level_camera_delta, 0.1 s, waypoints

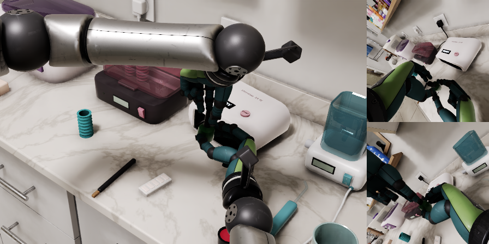R 62 568 739, -67 7 74, 74 0 67, 22, tips 15 28 124, 24 66 126, 6 64 125, -10 43 56, -22 42 51. L 60 518 741, -5 100 4, 31 6 -95, 24, tips 15 -27 124, 24 -67 126, 7 -67 125, -10 -41 66, -21 -39 59. Camera 709, 1 59 81, 100 -2 0

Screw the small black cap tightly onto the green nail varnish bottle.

R500500500500500500486t503524492i498486495m500490496r500500500l501500500 L500506500500500501501t500500500i500499500m500500500r500500500l500500500
